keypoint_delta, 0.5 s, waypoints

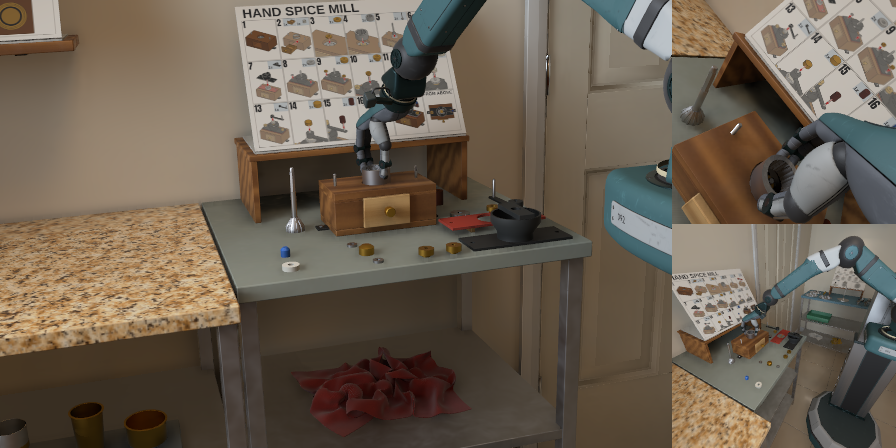R 56 329 1484, 0 100 0, -48 -1 88, 44, tips 15 17 124, 21 76 125, 4 77 125. Base. Camera 1273, -1 28 96, 100 5 0

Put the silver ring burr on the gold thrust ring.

R501502500493500512507500486t502529492i499481495m500489497 B500500500
